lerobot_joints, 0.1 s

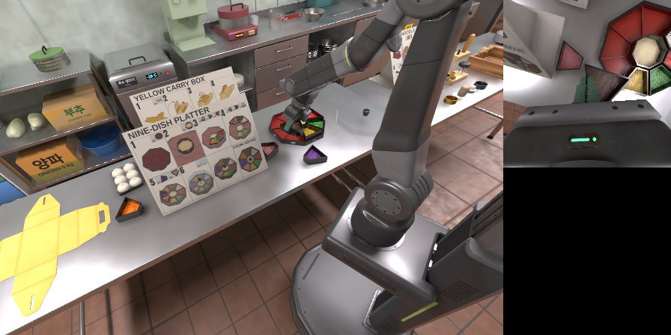R joints 11 19 108 6 33 -14, 466 -129 130, 34 0 -94, -2 -100 -1, 2. Torso joints 421. Base. Camera 95 496 670, 47 -51 -72, -78 -63 -7
{"j1.pos": 10.7, "j2.pos": 19.3, "j3.pos": 107.8, "j4.pos": 6.5, "j5.pos": 33.5, "j6.pos": -14.2, "grip.pos": 2, "t1.pos": 420.8, "forward.pos": 0.0, "left.pos": 0.0, "turn_left.pos": 0.0}

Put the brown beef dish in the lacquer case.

{"j1.pos": 18.2, "j2.pos": 25.6, "j3.pos": 98.9, "j4.pos": 9.9, "j5.pos": 36.6, "j6.pos": -24.5, "grip.pos": 0, "t1.pos": 420.8, "forward.pos": -0.1, "left.pos": 0.0, "turn_left.pos": 0.0}
